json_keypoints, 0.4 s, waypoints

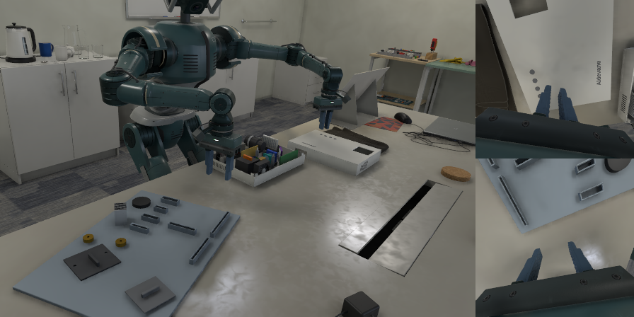R 520 -318 103, 0 0 -100, -98 -19 0, 52. L 509 332 104, 1 0 -100, -44 -90 -1, 16. Base. Camera 1170 -1067 578, -57 72 -40, 77 64 7
{"right": {"points": [519.0, -318.4, 223.2, 554.8, -311.4, 103.3, 484.3, -324.9, 103.0]}, "left": {"points": [507.7, 331.7, 223.7, 500.8, 316.3, 103.5, 516.5, 348.4, 103.8]}, "base": [0.0, 0.0, 0.000]}

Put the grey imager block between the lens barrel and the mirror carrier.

{"right": {"points": [483.2, -459.8, 216.3, 519.0, -466.9, 96.5, 448.8, -451.5, 96.2]}, "left": {"points": [507.9, 331.6, 223.7, 501.0, 316.2, 103.6, 516.7, 348.3, 103.9]}}
